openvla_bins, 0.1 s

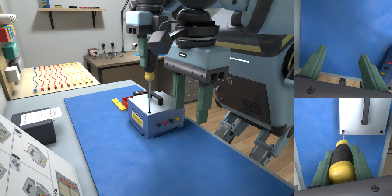R 6 -99 504, -1 90 43, 73 -28 62, 29. L 82 22 362, 2 92 40, -48 -35 81, 55. Base. Camera 365, -1 -92 -40

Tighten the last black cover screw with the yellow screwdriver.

128 128 128 128 90 111 0 128 128 128 128 128 128 128 128 128 128
